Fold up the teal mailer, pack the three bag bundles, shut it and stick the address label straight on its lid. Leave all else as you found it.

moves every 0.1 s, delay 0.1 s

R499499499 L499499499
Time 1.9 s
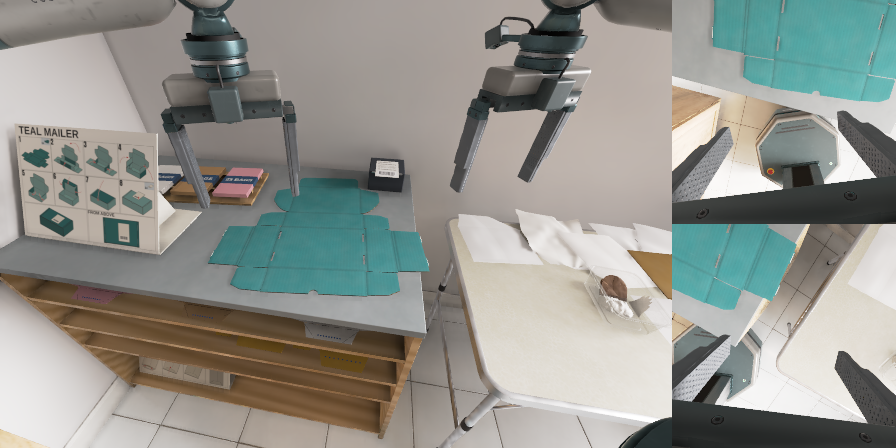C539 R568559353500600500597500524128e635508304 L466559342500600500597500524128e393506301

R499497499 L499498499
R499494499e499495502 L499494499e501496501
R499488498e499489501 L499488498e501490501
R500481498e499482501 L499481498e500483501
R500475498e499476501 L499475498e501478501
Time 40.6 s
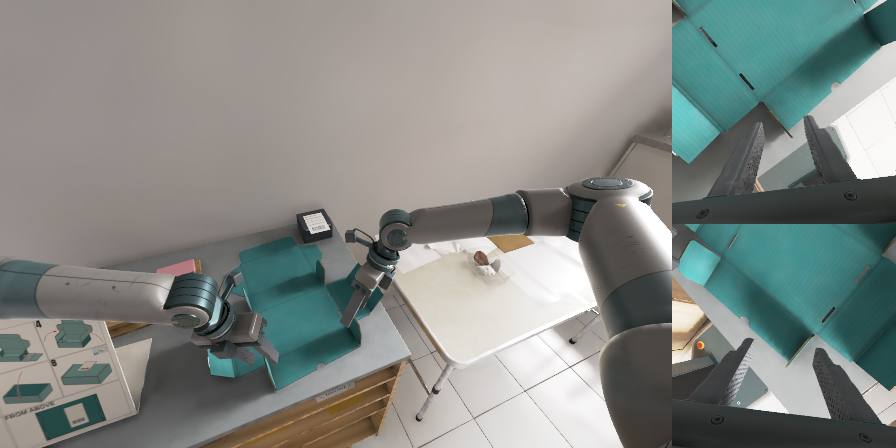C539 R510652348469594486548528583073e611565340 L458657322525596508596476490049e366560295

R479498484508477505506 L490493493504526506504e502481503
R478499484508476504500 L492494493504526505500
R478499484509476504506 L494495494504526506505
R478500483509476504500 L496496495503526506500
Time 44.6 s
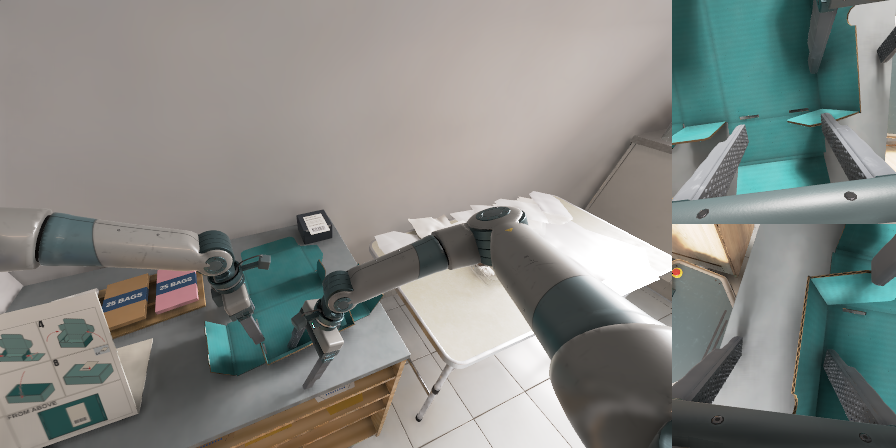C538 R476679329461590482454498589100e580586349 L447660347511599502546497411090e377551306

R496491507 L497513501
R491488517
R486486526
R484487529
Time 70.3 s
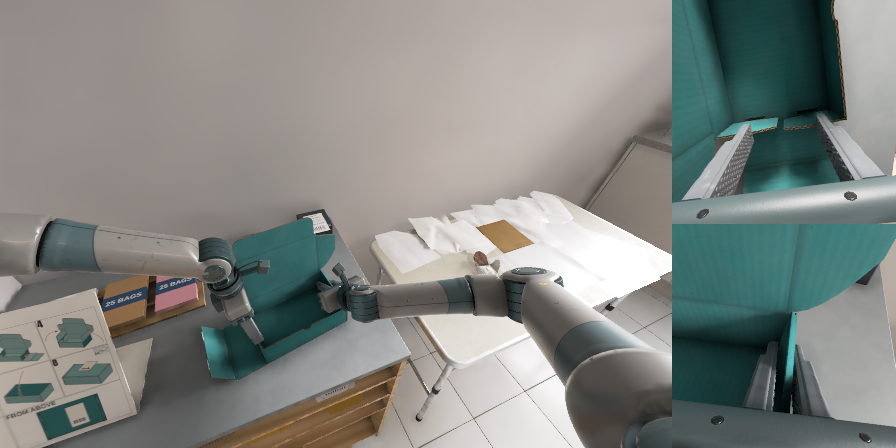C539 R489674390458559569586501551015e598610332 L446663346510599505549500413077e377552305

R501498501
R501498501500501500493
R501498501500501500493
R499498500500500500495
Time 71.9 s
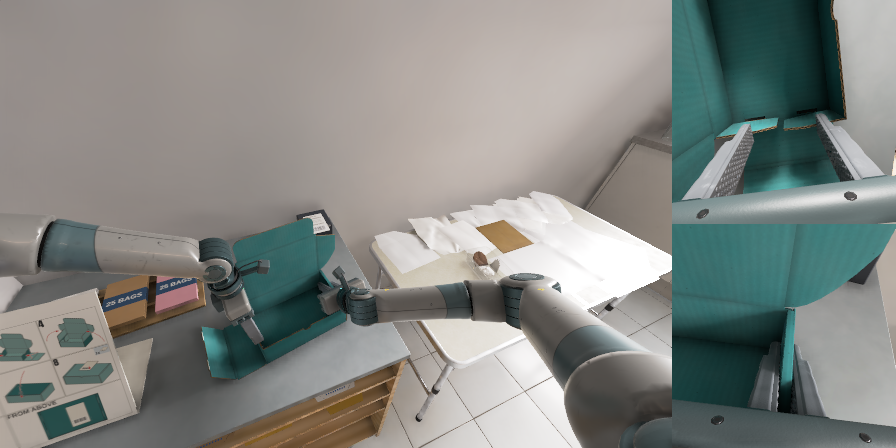C538 R489676392459558571587501550010e597613331 L446663346510599505550500413077e377552306

hold
hold
hold
hold
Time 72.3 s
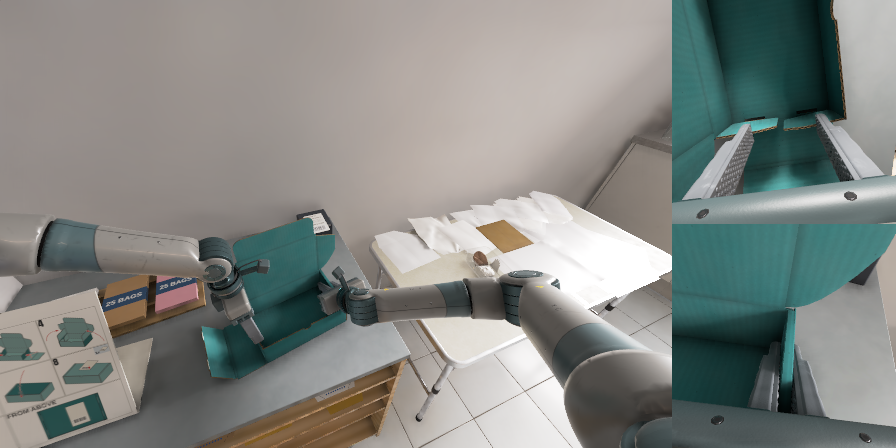C538 R489675392459557571586500550010e597612332 L446663346510599505549499413077e377552306

hold
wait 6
R500510500502500503510 L499492498
R501506500499500502504 L499478498
R501504500500500501500 L499467499e497478496
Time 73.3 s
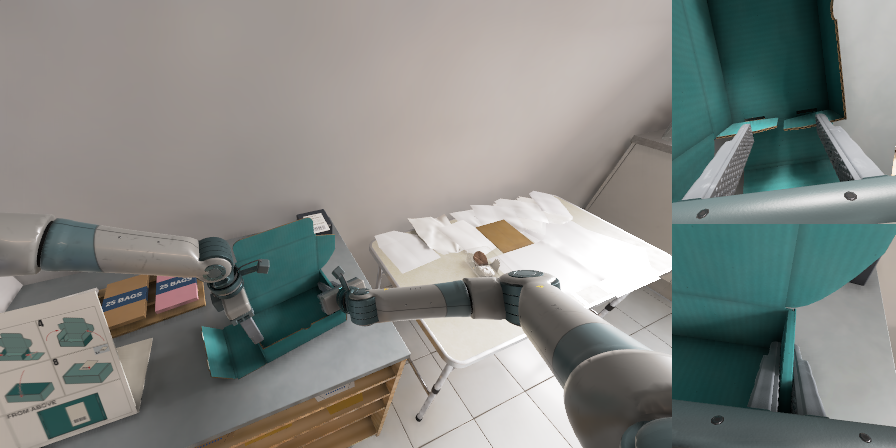C538 R489676392459558570586500551020e597612332 L446663346510599505549499413077e377552306

R501501503 L500462499500499500491e497473495
R507501505 L500467496500495500500
R513502508 L500474492499490499497
R519503511 L498484493498484499500
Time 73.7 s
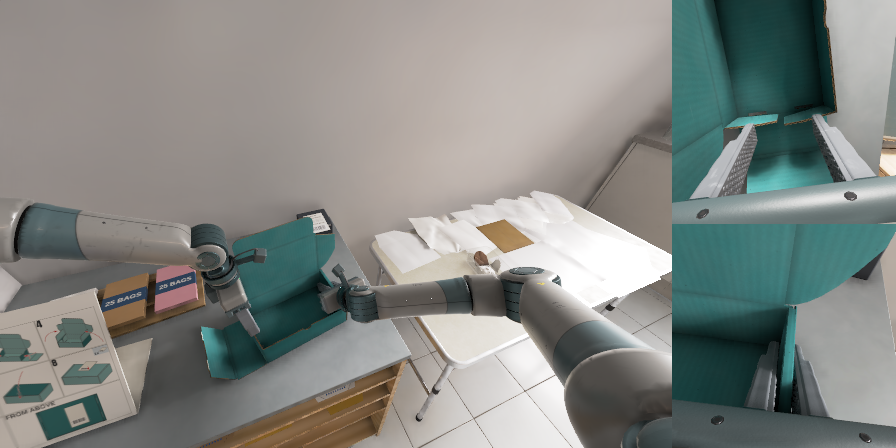C539 R489676391459560569586501551014e597610332 L446653345509599505551499414068e376544303

R521503512 L496493494498480498497
R517504510 L493500496498477498500
R511504506 L490504497498476498497
L488508497497475498500
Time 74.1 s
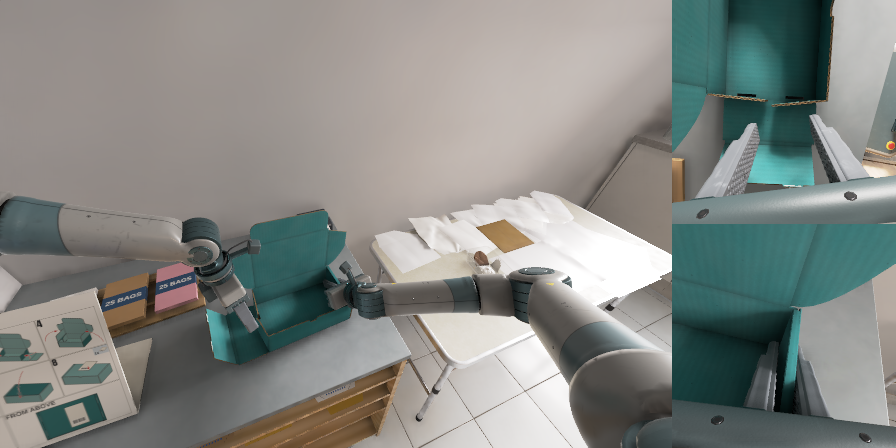C539 R494676394459559569586501550014e601609331 L445649343510599505566497425062e373542301

L486509497497475498497
L486510498497475498500e492507494
L487510498497475498497
R504504500502499501500 L488509498498476498500
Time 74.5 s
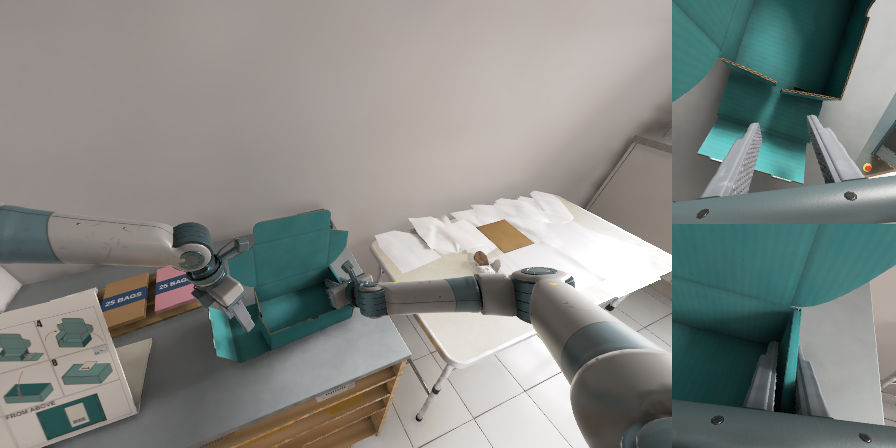C539 R495676395459559569586501550014e602609330 L441651342511599505584493446056e370544299

L488509498498475498497
L487508499498475498500
L488508499498475498497
R503504500 L488507499497476498500e493506494
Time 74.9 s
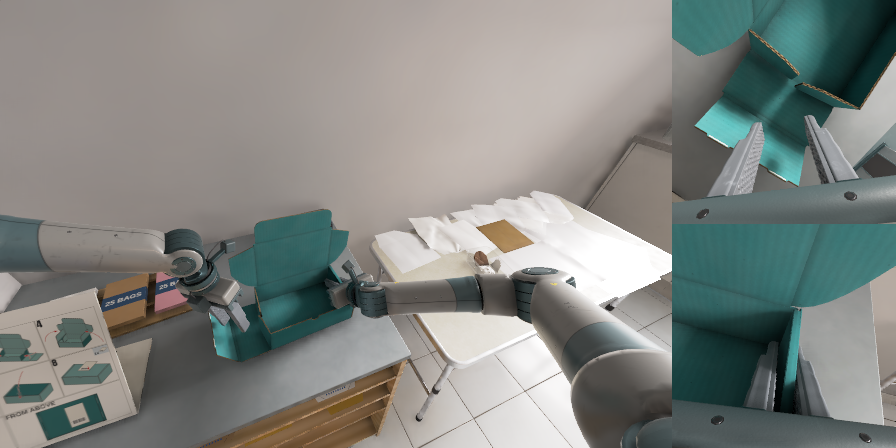C539 R495676395458559569586501551015e602609330 L437654342512599505595490470050e367546296

L487507498497476498495e491505492
L484507498497476498500e492505492
L481508498498475498493
L475508499498475498500
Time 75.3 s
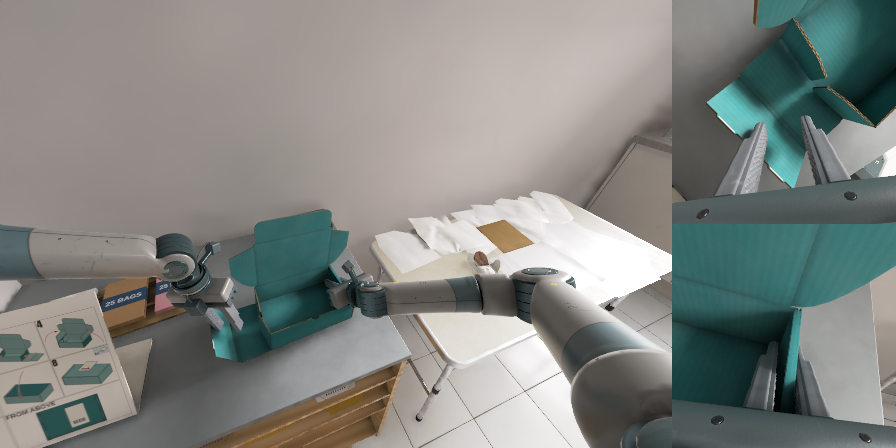C539 R495676395458559569586501551015e602609330 L433657342513599506599488496042e365548294

L470507499498475498492
L466507499497475498500
L464506499497475498493
L464505499498475498500e483505479
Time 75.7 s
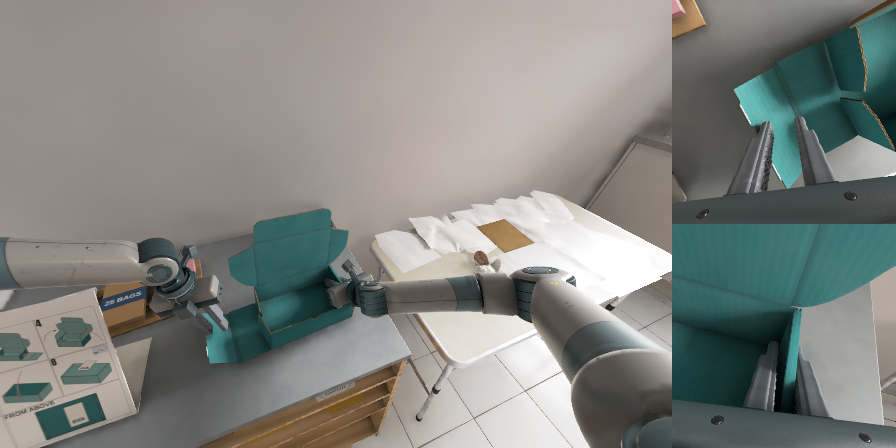C539 R495675395459559569586501551014e602608330 L424659342513599507596485523027e360550288

Re500502497 L466505499498477498500e485503481
L475503499499483499500
hold
hold
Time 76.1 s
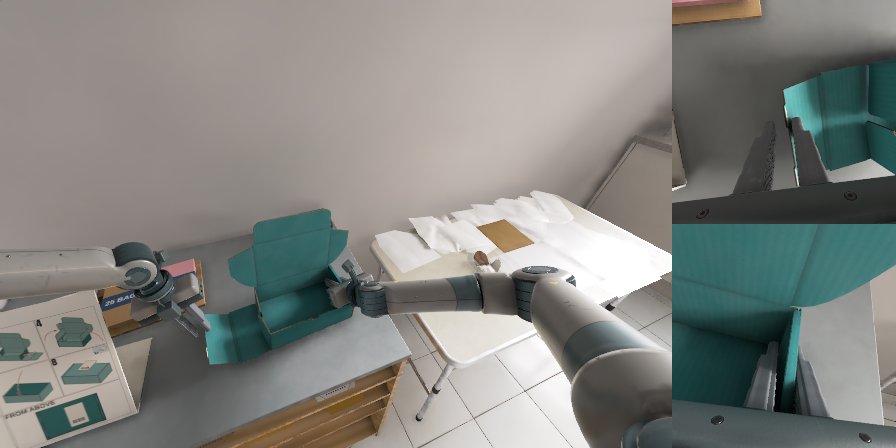C539 R495675395459559569586501551014e602608331 L413661342514599508587484547020e355551282

hold
hold
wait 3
L502499500
hold
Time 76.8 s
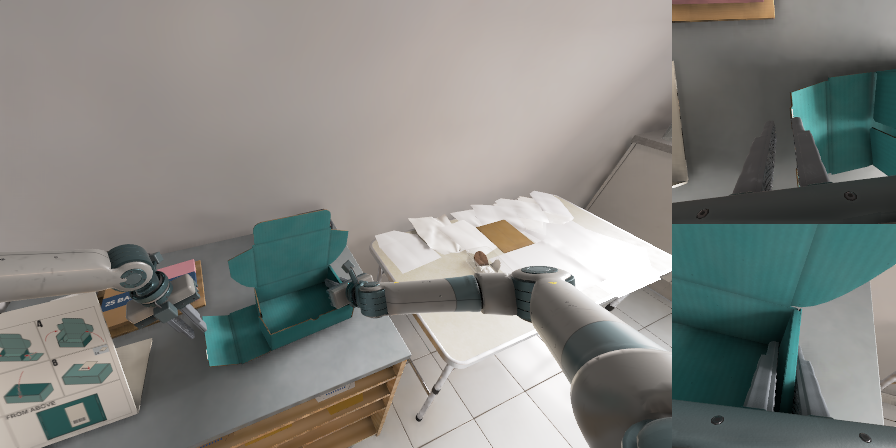C539 R495676395459559569586501551014e602608331 L412661342514599508585484550020e354551281

hold
hold
R502504500502501501500 L495498501500501500500
R500504499502502501500 L489497502500502500500
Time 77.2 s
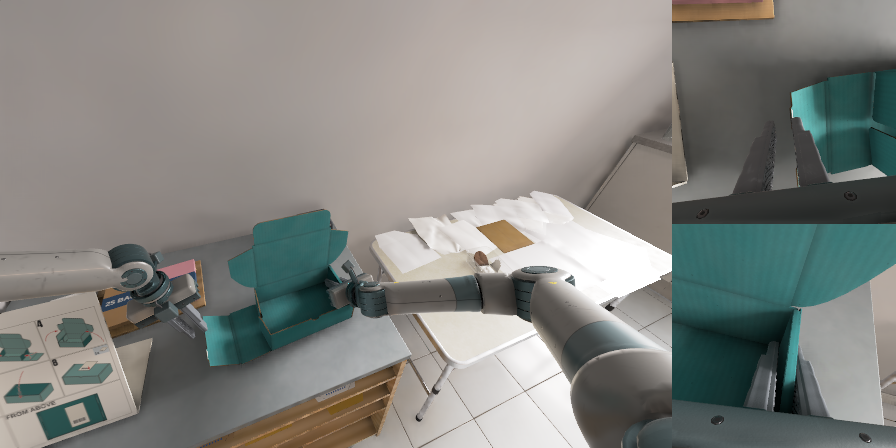C539 R495676395459559569586501551014e602608331 L412661342514599508585484550020e354551281

R498504499 L484496503500503500500
R497504498502503501500 L483495503
R498503499 L488496502500502500500
hold
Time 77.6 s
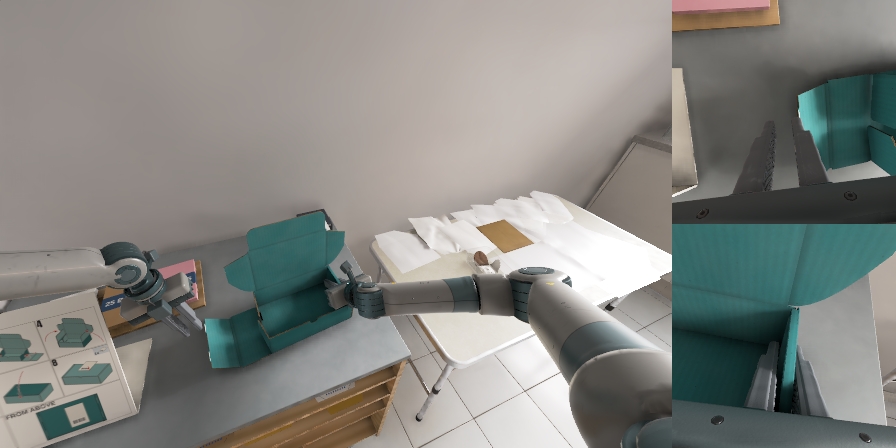C539 R495676394460559570587501549014e601609331 L408660342514599508586484548020e353551279

hold
L500499500
hold
hold
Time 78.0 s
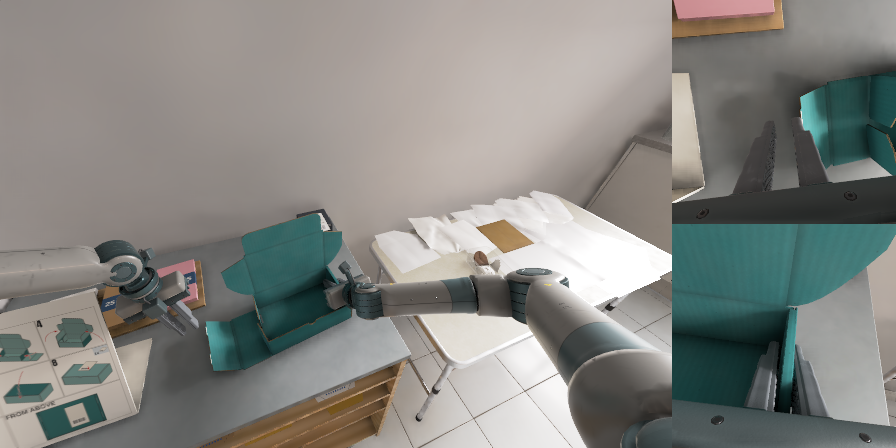C539 R494676394461559570588501548014e600610331 L406660343514599507587484547020e352551279

hold
hold
L500500500
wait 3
L498517499500500499500
L497533500501500498500
L501543501502500495500e502529503
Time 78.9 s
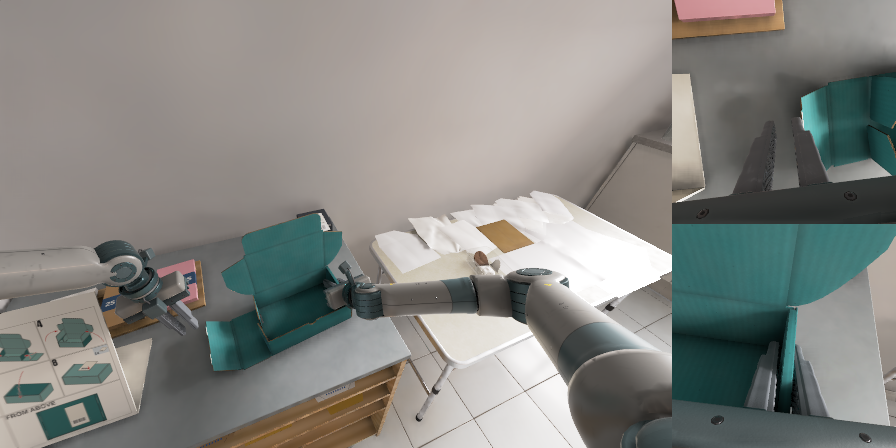C539 R494676394461559570588501548014e600610331 L406661343514599507587484547020e352552279

L509540505505500492500e502530502
L521529511508500489500e501525500
L532517516511499488500e501525499
L536508518513498488500e499521496
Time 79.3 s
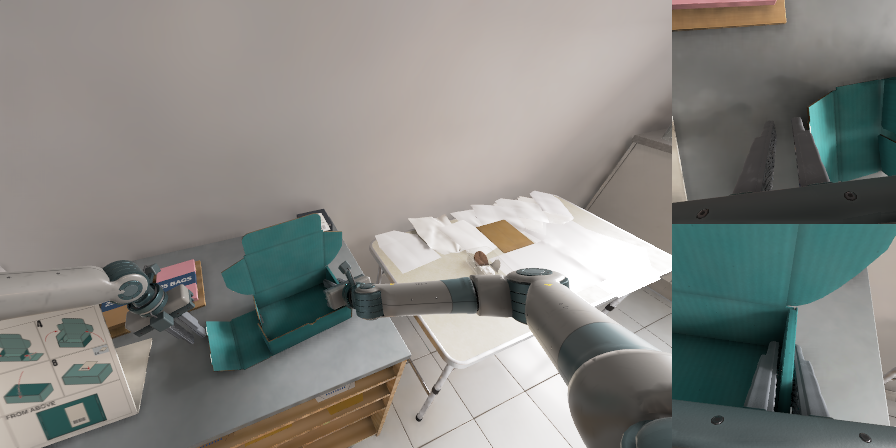C539 R494676394461559570588501548014e600610331 L408673344521597511586476546020e353561279

L534501517514498488500e499517496
L527491513514497491500e495509491
L520481510514496495504e493501489
L516475507514495498500
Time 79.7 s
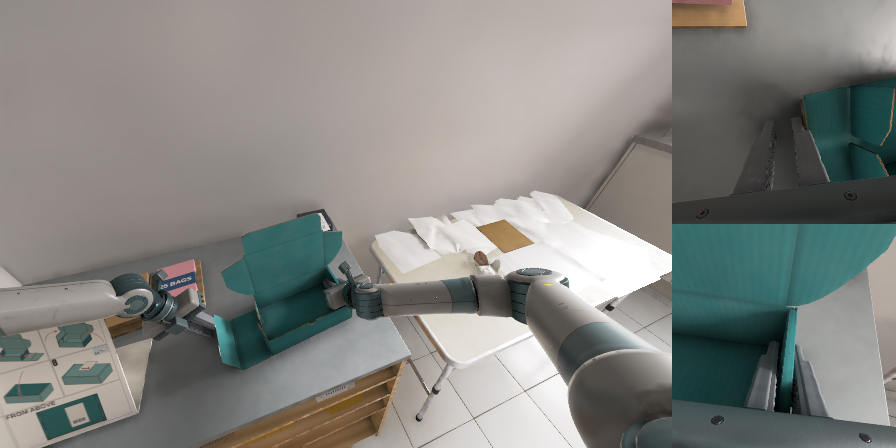C539 R494676394461559570588501548014e600610331 L418675350532591525581460543020e352566278

L518472508515494499523
L518477508516494498500
L517482508516493498525
L521486510516493497500
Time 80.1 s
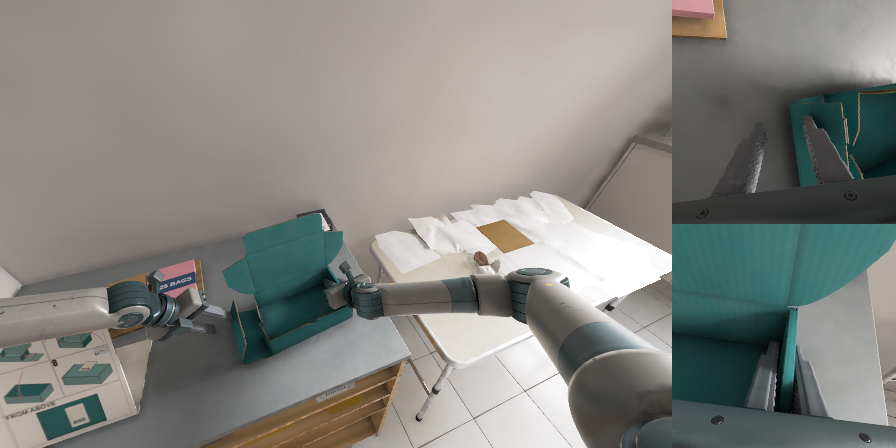C539 R494676394461559570588501548014e600610331 L422668352531586539578453542045e349567273

L526488513515492497506
L533489517514492498500
L538489520513493500484e517539512
L538490520510493504500e523529525
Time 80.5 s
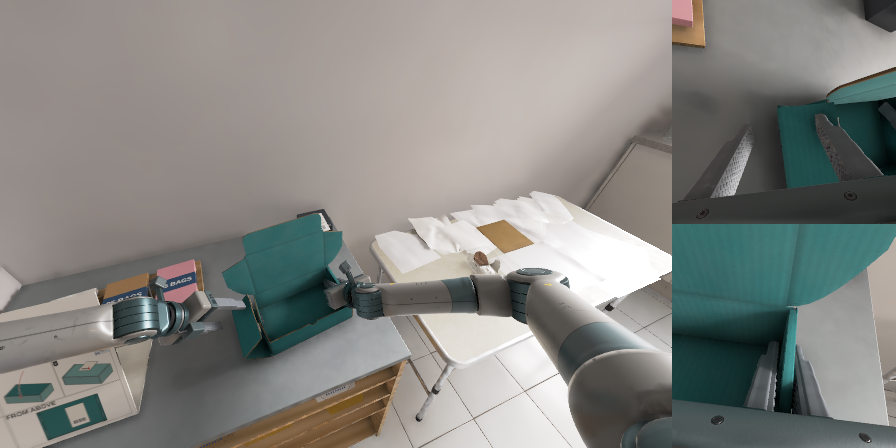C539 R494676394461559570588501548014e600610331 L430664356530578555573444540076e349578269

L536491519508494508481
L537493518506494513500
L536500518504493517503
L530507517503493520500
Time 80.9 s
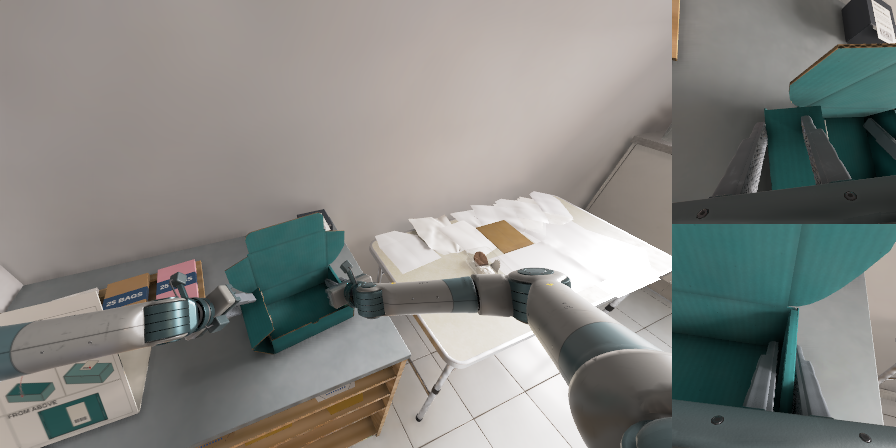C538 R496676396462559571588501547015e601610332 L439659362518574565575447539043e356585278

L522514514503493521509e551517549
L512520511503494522500
L506525508503495522504
L499531507502496522500
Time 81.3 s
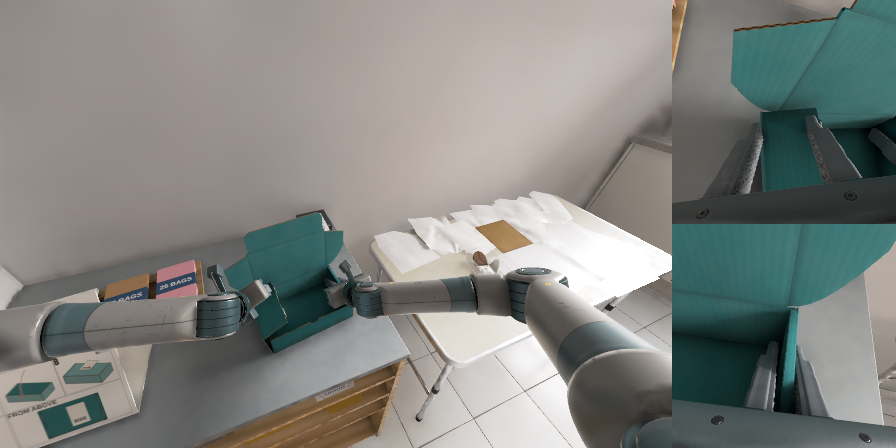C538 R494676396462559571588501547015e599610332 L446656367495572570582463543054e370588295

L495536506502496522500
L492542505501497522500e539523517
L492529505503498521488e536518515
L494520499502499518500e530512512
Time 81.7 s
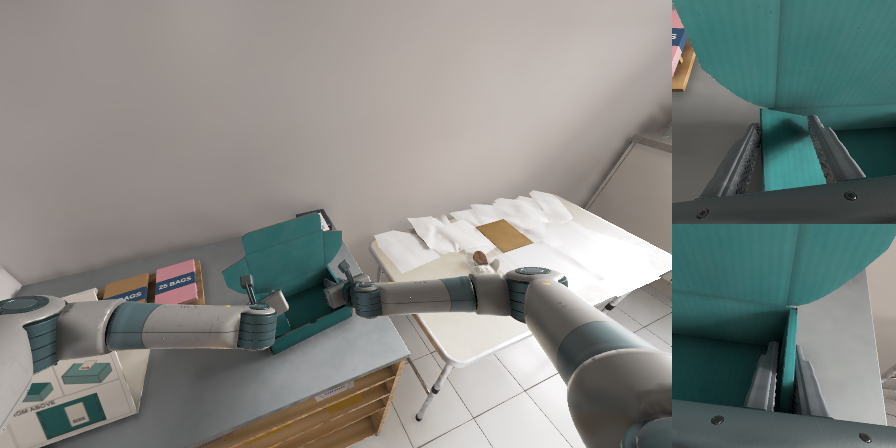C539 R494676395461560570588501547014e599610331 L446665368474566571587484547058e385595302

L496520498500500515494e524512508
L496519498499500509495e516510504
L495517498499500505497
L494511497
